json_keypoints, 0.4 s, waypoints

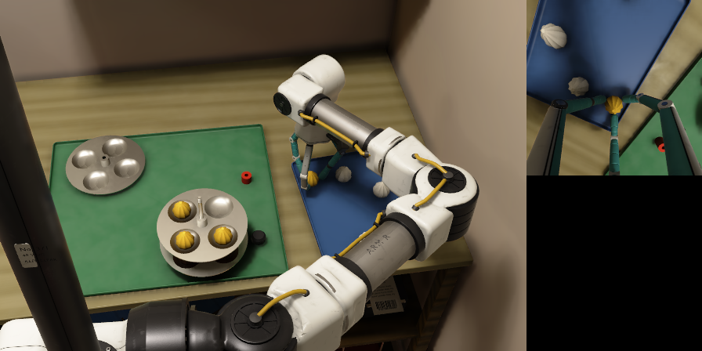R 620 -372 24, 0 0 -100, -9 100 0, 37, tips 0 -25 200, 22 12 200, -21 13 199. Base. Camera -328 -182 1164, 64 -6 -76, -8 -100 1
{"arm": {"points": [620.1, -371.9, 144.1, 623.0, -400.3, 24.1, 617.6, -343.7, 24.1], "thumb": [0.0, -24.9, 199.9], "index": [21.6, 12.1, 199.6], "middle": [-21.4, 12.6, 199.5]}, "base": [0.0, 0.0, 0.000]}

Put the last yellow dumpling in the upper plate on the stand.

{"arm": {"points": [620.1, -371.9, 144.0, 622.0, -390.5, 24.1, 618.5, -353.5, 24.0], "thumb": [0.0, -18.9, 199.9], "index": [16.6, 10.1, 199.6], "middle": [-17.4, 9.6, 199.5]}, "base": [0.1, -0.2, 0.000]}
